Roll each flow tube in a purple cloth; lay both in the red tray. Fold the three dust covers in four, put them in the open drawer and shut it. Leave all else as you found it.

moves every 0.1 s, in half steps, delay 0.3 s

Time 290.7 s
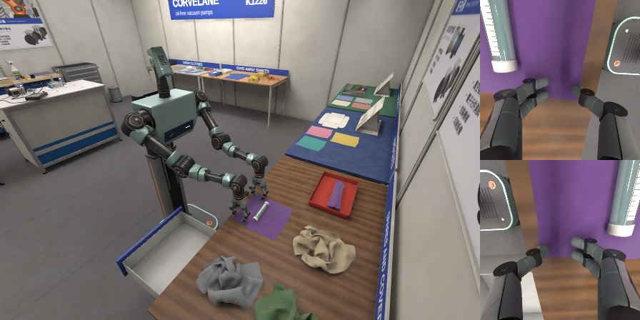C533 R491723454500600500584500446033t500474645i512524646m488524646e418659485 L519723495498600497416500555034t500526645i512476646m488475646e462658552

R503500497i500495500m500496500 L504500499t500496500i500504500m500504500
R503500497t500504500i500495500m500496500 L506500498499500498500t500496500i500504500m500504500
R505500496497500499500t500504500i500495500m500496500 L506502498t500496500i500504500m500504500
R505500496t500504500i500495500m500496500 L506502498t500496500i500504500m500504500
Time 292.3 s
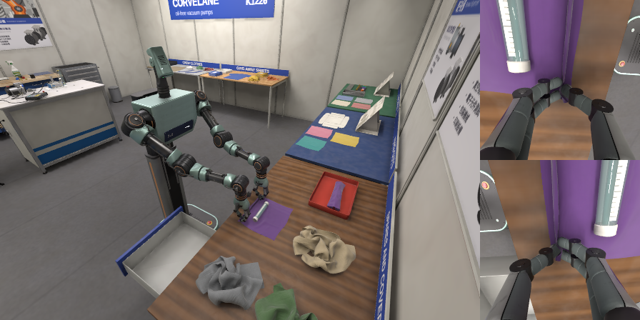C533 R494723452503600499584497445000t500492646i512504648m488506647e420656483 L523723493501600495416503555000t500510645i512495647m488496647e466654551

Rt500528483i500477487m500480488 Lt500478488i500519490m500518491
Lt500472483i500523486m500523487
Li500523487
L497504503
R496500500 L497500503
R496494500497500499500 L499496503499498498500
R497490499 L501492502
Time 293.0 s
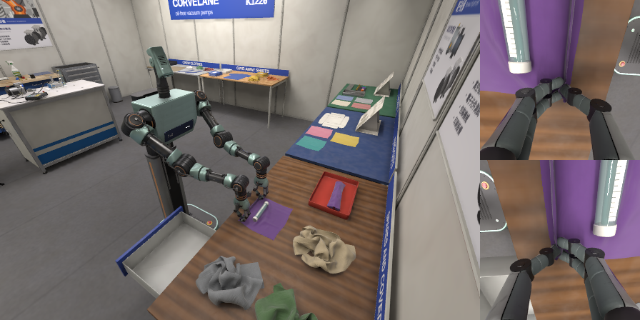C533 R495723452503600499584497445000t500494645i512503647m488504647e420656483 L523723493501600495416503555000t500509646i512497647m488498647e466654551

R499486498 L501486502499500498500
R499484496 L501484502
R499486496499500498500 L501486502499500498500
R500484496 L502486499
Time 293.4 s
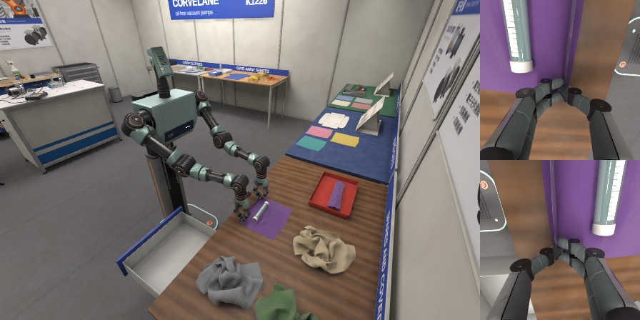C533 R495722451503600498584496445000t500494645i512503647m488504647e419657484 L523722493501600495416504554000t500509646i512497647m488498647e465655551

R502484495499500498500 L504484499499500498500
R504482494497500497500 L507482497497500497500
R506482493497500497500 L507482497
R507482495 L508482499499500496500
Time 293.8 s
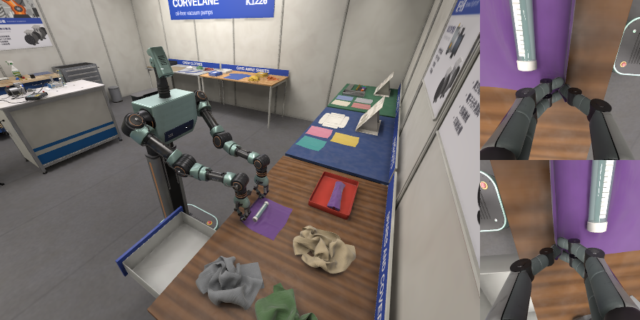C533 R495719451504600498584495445000t500494645i512503647m488504647e419657484 L524719492502600494416505554000t500509646i512497647m488498647e465655551

R506482493499500496500 L509482496499500496500
R506486493 L509484496499500496500
R508488493497500497500 L511486496499500496500
R509488490496500495500 L513488495498500494500
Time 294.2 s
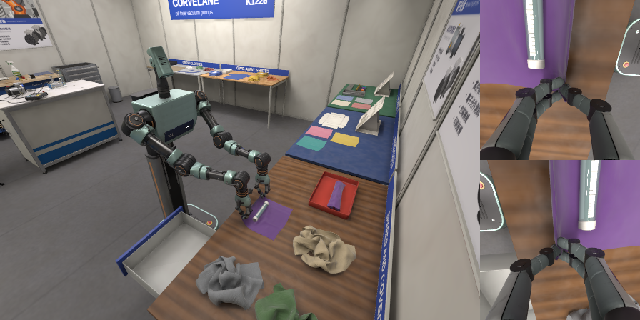C533 R497716449506600496584493446000t500494645i512503647m488504647e420656483 L526716491504600493416508554000t500509646i512497647m488498647e465655550

R511488489496500495500 L513488495496500495500
R511488489 L512488493497500497500
R512490491497500497500 L515488494498500494500
R510492492498500494500 L513492495498500494500
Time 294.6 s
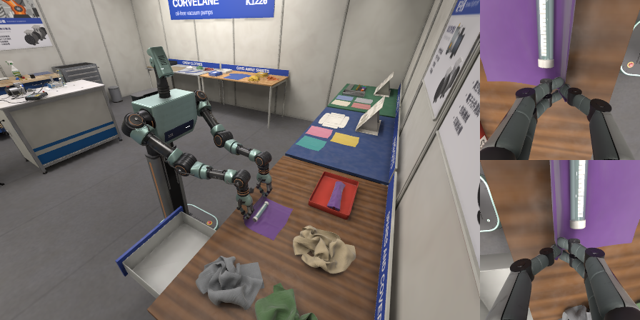C533 R500714448509599494583489446000t500494645i512503647m488504647e421655483 L528714489507599491416511554000t500509646i512497647m488498647e466653550

R510496492498500494500 L510496494496500495500
R509498490496500495500 L512498493496500495500
R509498490496500495500 L513498495498500494500
R512498491495500493500 L513498495497498493500
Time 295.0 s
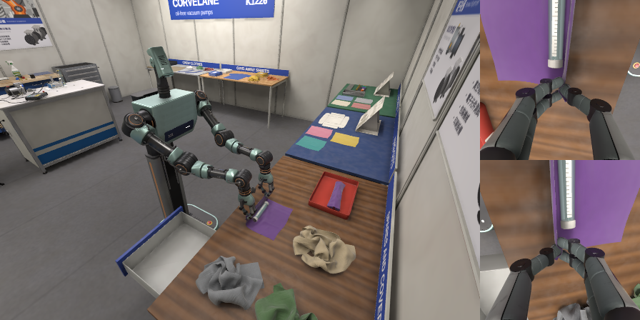C533 R503712446512599493583486446000t500494645i512503647m488504647e422652482 L531712487510599489417514554000t500509646i512497647m488498647e468651549

R510500492495500493500 L513500495495498493500
R506498493 L507500497
R501496497 L503496501
hold
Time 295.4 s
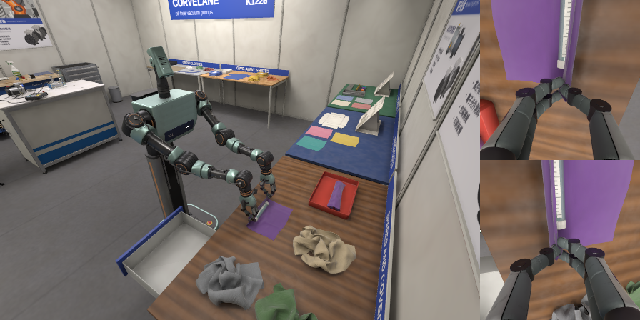C533 R506712443516598490582481447000t500494645i512503647m488504647e423651481 L535713485514598487417519553000t500509646i512497647m488498647e469649549

hold
R496498501 L500498504
R499500498499500498500 L503500501499500496500
R505502496496500495500 L506502500498500494500
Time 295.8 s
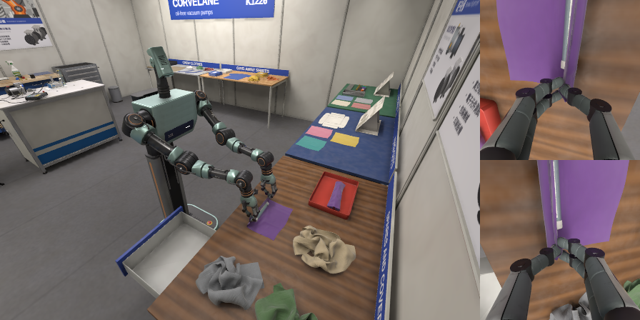C533 R507712443517598489582480447000t500494645i512503647m488504647e423650480 L536713484515598486417521552000t500509646i512497647m488498647e469648548

R504502494496500495500 L507504497498500494500
R505502496498500494500 L509502496495500493500
R506502493498500494500 L509502496495500493500
R507502495496500495500 L508504499495500493500
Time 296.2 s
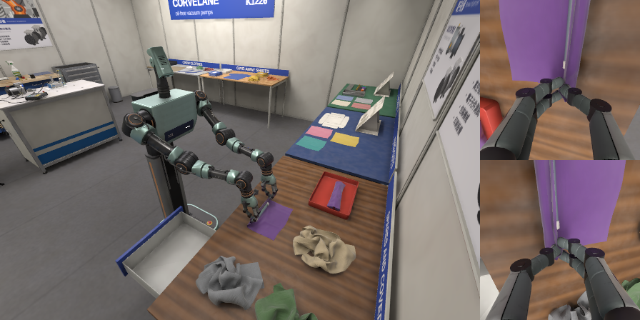C533 R508713442519597488582477447000t500494645i512503647m488504647e423650480 L537713483517597485418523552000t500509646i512497647m488498647e469648548

R507500495496500495500 L508502499497500493500
R505500496496500495500 L506504500498500494500
R504502494495500493500 L504504499496500495500
R503506497495500493500 L504506500495500493500
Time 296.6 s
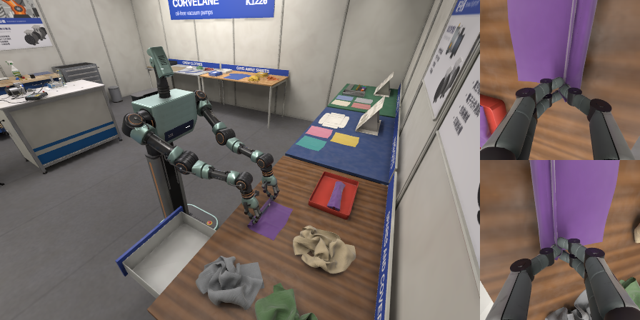C533 R511714441523596486581473448000t500494645i512503647m488504647e423649480 L539714482522596481419529551000t500509646i512497647m488498647e470648549

R505506496495500493500 L504506500497500493500
R505506496497500493500 L506504500497500493500
R503506497497500493500 L504504500496500495500
R503508497495500493500 L504504500496500495500
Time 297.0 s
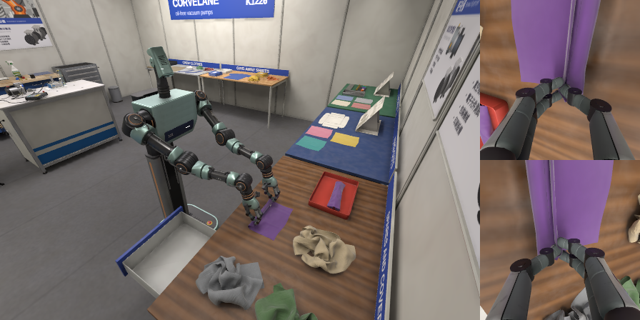C533 R512715439527595483580468449000t500494645i512503647m488504647e423650480 L541716481526594479420533550000t500509646i512497647m488498647e469649549

R501506497 L503504501
R499504498497500497500 L501504502499500496500
R499502498 L501504502
R500504500499500496500 L501504502499500496500
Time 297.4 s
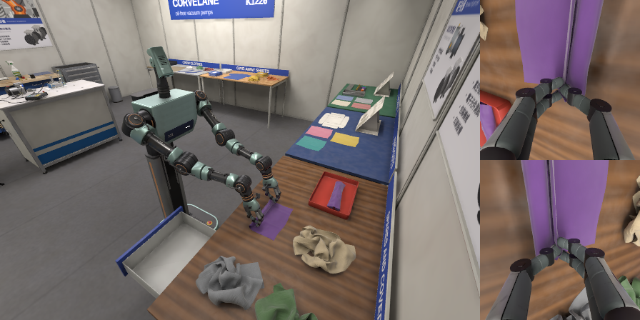C533 R514717438531593480578463450000t500494645i512503647m488504647e422651480 L542717480530593477422538549000t500509646i512497647m488498647e469650549

R499504498499500496500 L501502502
R497504499 L499504503497500499500
R498500501499500498500
L498500505499500498500
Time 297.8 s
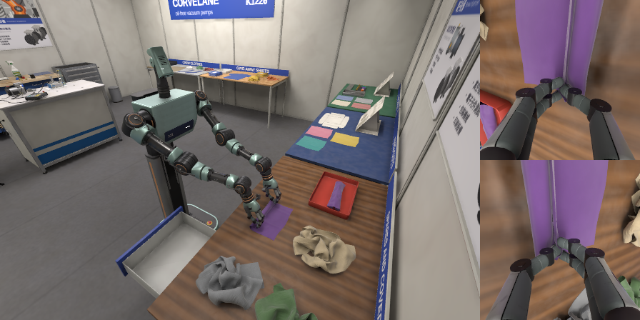C533 R515719438533592479577461450000t500494645i512503647m488504647e422651480 L543719479531592476422539549000t500509646i512497647m488498647e469649549

R496498501
hold
Rt500525485 Lt500473484i500522488m500521488
R498494501t500518489i500486491m500487492 L499496503t500480489i500514492m500514492
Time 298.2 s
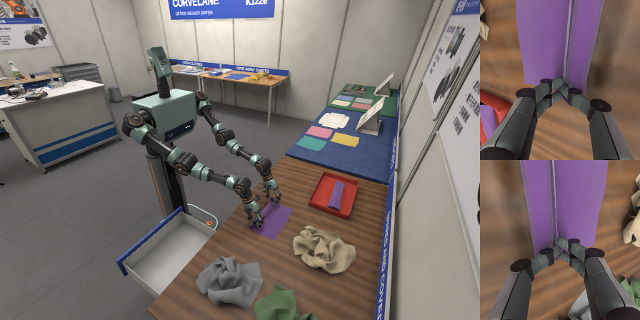C533 R515719438534591479577460450000t500494645i512503647m488504647e422651480 L543720479532591475423541549000t500509646i512497647m488498647e469650549

R499494498t500503497i500500497m500500497 L503494501t500495496i500499497m500499497
R501494497t500492500i500511499m500510499 L503494501t500506499i500489499m500489499
R501494497t500489501i500512500m500511500 L503494501t500508500i500488500m500487500
R500494500t500488502i500512501m500510502 L501492502t500510501i500488500m500488501
R501492502t500495501i500505501m500505501 L500492500t500504501i500495501m500494501
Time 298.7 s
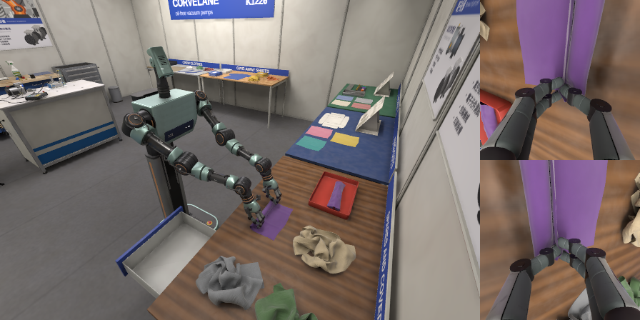C533 R516719437534592479577460450000t500494645i512504646m488505646e423651480 L544719479532591475423541549000t500508645i512496647m488497646e469649549

Rt500499500m500501500 Lm500499500
hold
Ri500499500 Li500501500m500501500
hold
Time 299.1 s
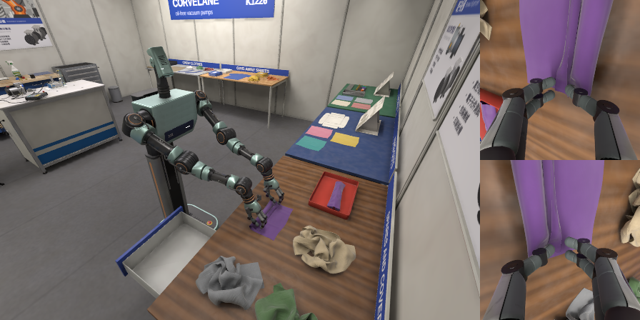C533 R517718436534592479577460450016t500483646i512516647m488516647e424648479 L545719479532591475423541549015t500517645i512484646m488484646e471646549

hold
hold
R494496502 L493496505
L493494505
R494496502
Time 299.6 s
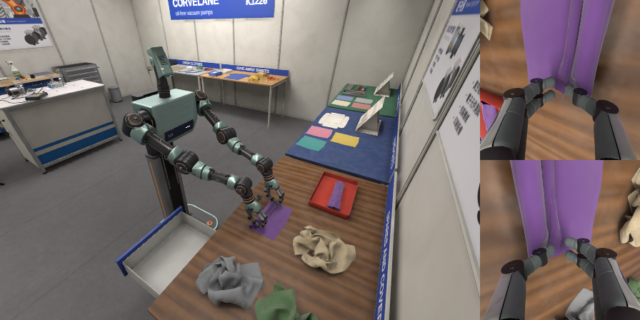C533 R517718437534592479577460450015t500483645i512515647m488515646e424648479 L545719478532591475423541549014t500516645i512485647m488485646e471646548

R494496502
hold
hold
R496490501 L495492504
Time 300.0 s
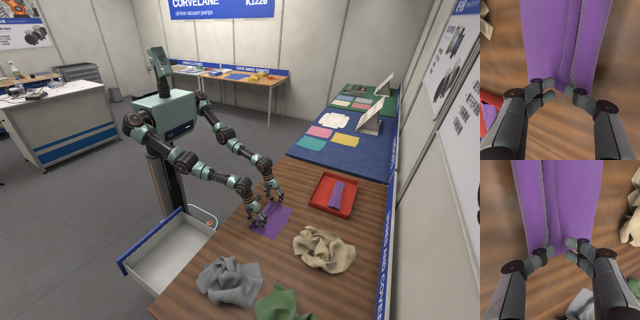C533 R516718437534591479577460450015t500483645i512515647m488515646e424649479 L545718479532591475423541549014t500516645i512485647m488485646e470647549

R496486501 L495486504
R497484503 L496484501
R497484503 L497484503
R496486501 L497484503
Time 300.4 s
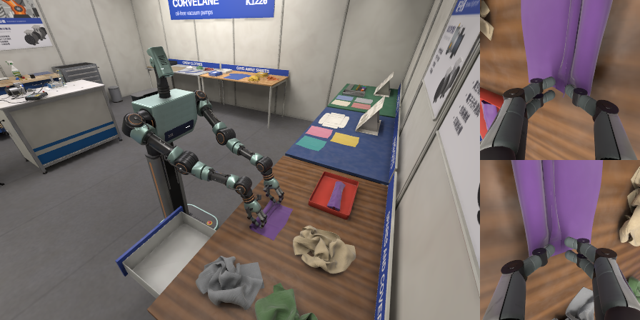C533 R516717436534592479577460450015t500483645i512515647m488515646e423649479 L545718479532591475423541549014t500516645i512485647m488485646e470648549

R494484502 L495484504
R491478505 L491478505501500502500
R488474509501500502500 L488474509
R487470510501500504500 L487472510503500501500
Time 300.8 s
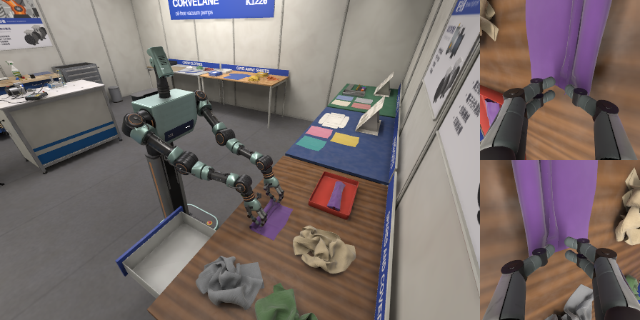C533 R516715437534591479577460450015t500483645i512515647m488515646e423650480 L545715479532591475423541549014t500516645i512485647m488485646e469649549

R486470508 L487470510503500503500
R486472508501500502500 L488472509
R488474507501500504500 L488474509501500502500
R491484505 L491482505
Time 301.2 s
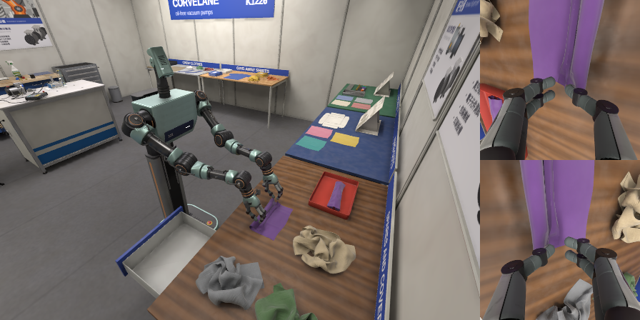C533 R514709438533592479577461450015t500483645i512515647m488515646e422653482 L542709480531592476422539549014t500516645i512485647m488485646e467652550

R496492501
hold
hold
hold
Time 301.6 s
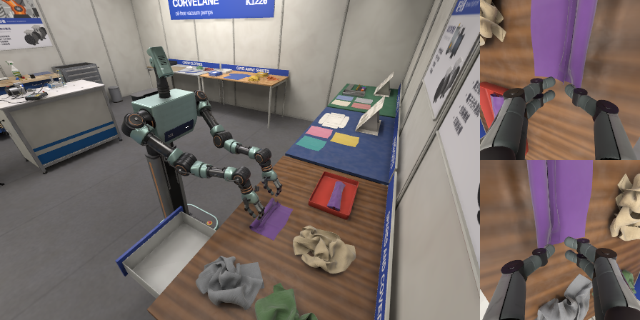C533 R513705439531593480578463450015t500483645i512515647m488515646e421654483 L541705481530593477422538549014t500516645i512485647m488485646e465654550

hold
R498498501 L500498500
hold
hold
hold
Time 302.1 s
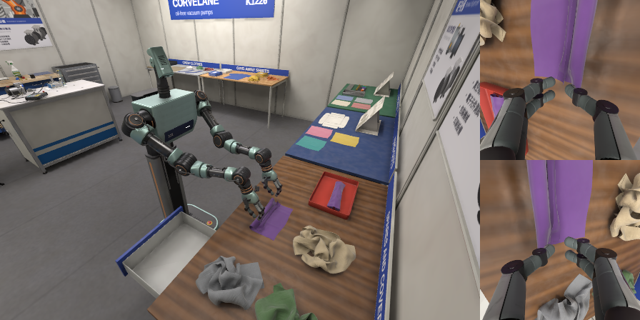C533 R513705439531593480578463450015t500483645i512515647m488515646e421654483 L541705481530593477422538550014t500516645i512485647m488485646e465654550

R468486500499500498500t500492500i500509500m500509500
R435474498t500488500i500513500m500513500
R418468498499500498500t500489500
R417466496
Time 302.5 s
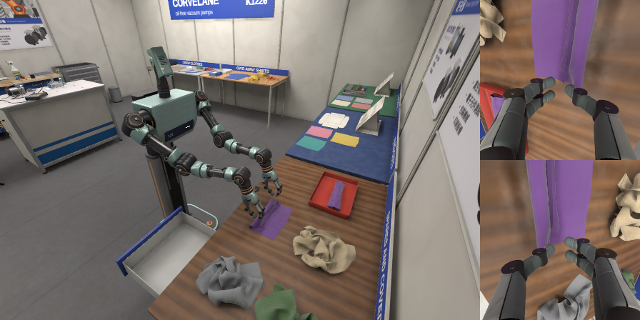C533 R512705439531593480578463450015t500483645i512515647m488515646e421654483 L541706481530593477422538550014t500516645i512485647m488485646e466653550

R415466497
R415468497497500499500
R415468497
R415466497
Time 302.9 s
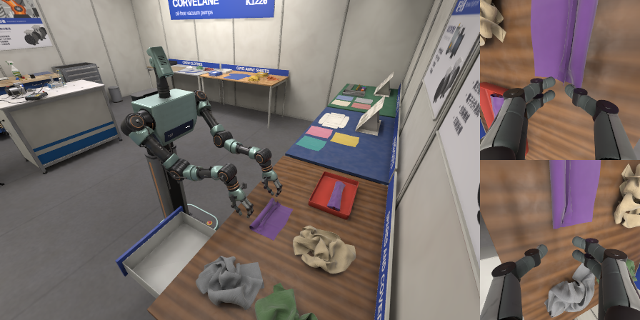C533 R495698438533592479577461450039t500471646i512527647m488527646e411666487 L541705481530593477422538550014t500516645i512485647m488485646e466653550

R414466495500500500500
R416468494
R441476497500500500500
R477490501
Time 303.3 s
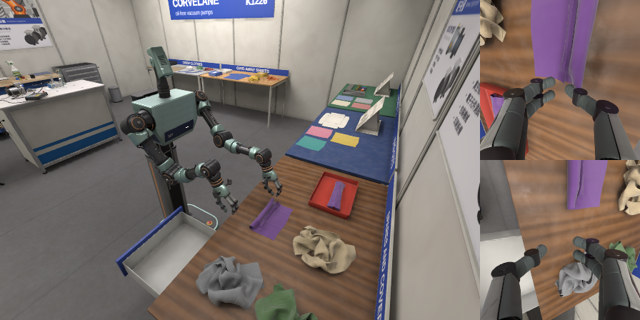C533 R477691437534592478577460450040t500471646i512528647m488528646e400675489 L541706481530593477422538550014t500516645i512485647m488485646e466653550

hold
R501498502
hold
hold
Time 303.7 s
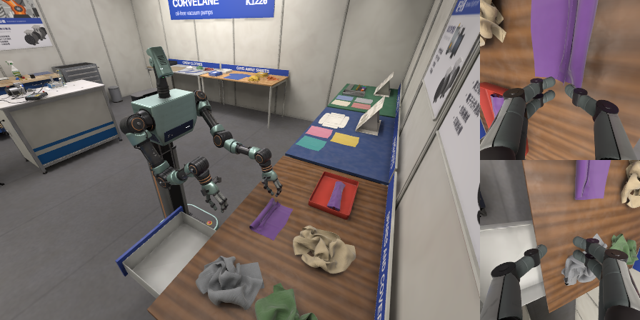C533 R467688436534591478577459450040t500471646i512528647m488528646e392678487 L541705481530593477422538550014t500516645i512485647m488485646e466653550

hold
L497498503
L498498505 B501499500
L498498507 B502498500
L497498510 B502497500
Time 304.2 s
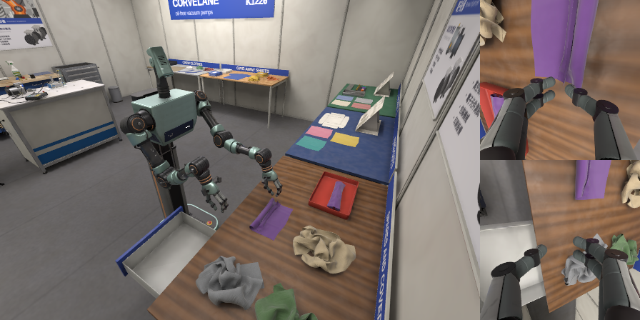C533 R467688436534592478577460450040t500471646i512528647m488528646e392678486 L541705481530593477422538550014t500516645i512485647m488485646e466653550

L497498510 B502497500
L495498510 B503496500
L496496512 B504496500
L498498516 B504495500
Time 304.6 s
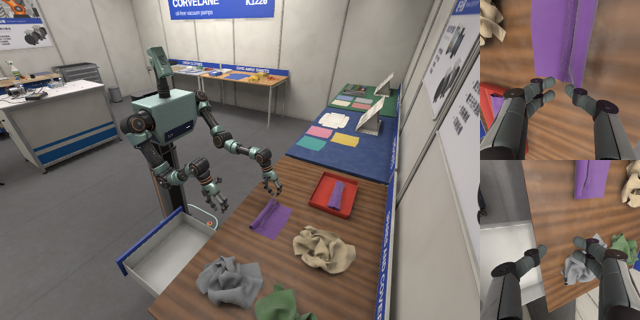C533 R467688435534592478577460450040t500471646i512528647m488528646e392678486 L541706481530593477422537550014t500516645i512485647m488485646e465654549

L498498516 B505495500
L496498519 B505494500
L496498519 B506493500
L495498521 B506493500
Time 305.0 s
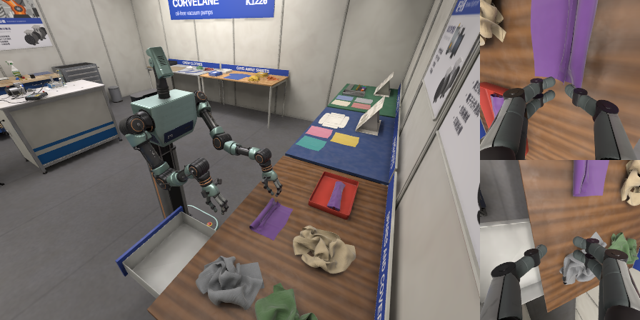C533 R467688433534592478577460450040t500471646i512528647m488528646e392678483 L541706481530593477422538550014t500516645i512485647m488485646e464656548

L495496521 B507492500
L495498521 B507492500
L496500523 B507491500
L495498526 B508491500
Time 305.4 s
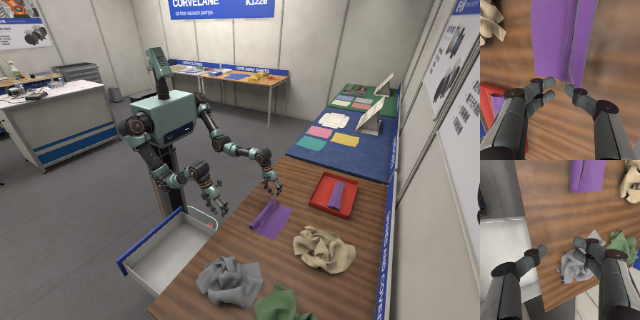C533 R468688429534592478577460450040t500471646i512528647m488528646e393678479 L541705481530593477422538550014t500516645i512485647m488485646e464660547

L496498527 B508490500
L496498527 B509490500
L496498527 B509490500
L494496528 B509489500
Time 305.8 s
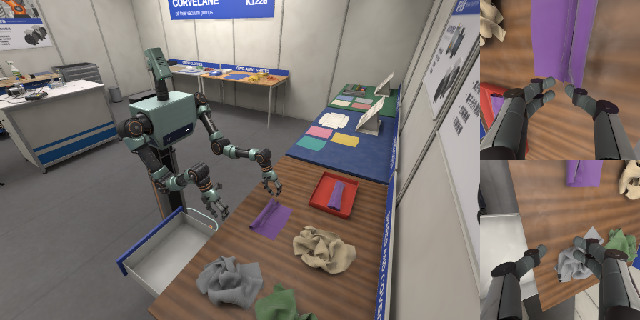C533 R468688424534592478577460450040t500471646i512528647m488528646e394678474 L541705481530593476422538550014t500516645i512485647m488485646e462663545

L495500530 B509488500
L495498530 B510488500
L495498532 B510488500
L495498532 B510488500
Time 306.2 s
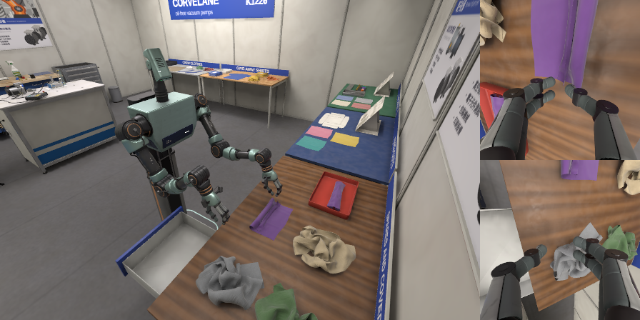C533 R469688417534592478577460450040t500471646i512528647m488528646e394678468 L541706481530593476422538550014t500516645i512485647m488485646e461667542

L495498532 B510488500
L496498534 B511488500
L494498534 B511488500
L493498533 B511487500
